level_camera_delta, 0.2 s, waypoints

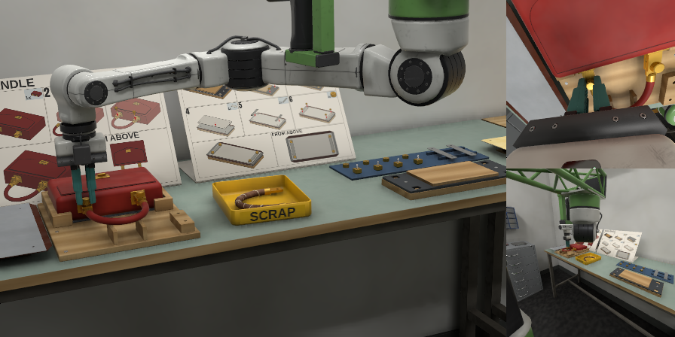R -352 503 1546, 0 100 0, 96 0 26, 14. Base. Camera 563, -1 28 96, 100 4 0

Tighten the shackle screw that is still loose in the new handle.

R500500499500606500486 B500500500
